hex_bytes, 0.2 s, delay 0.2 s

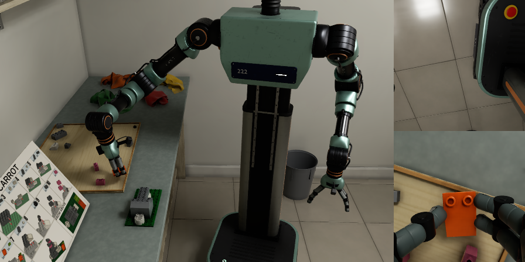R -308 821 1192, 15 97 21, 35 15 -93, 26, tips 0 -21 145, 12 22 147, -12 22 146. L 530 1042 1236, 0 100 0, -95 0 30, 126, tips 0 75 145, 12 -74 147, -12 -74 147. Base. Camera 1681, -1 49 87, 100 2 0

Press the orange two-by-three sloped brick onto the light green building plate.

8898587FB7A9783BB2EA7800800800800800800800800800800800800800800800000800800800800800800800800800800800800
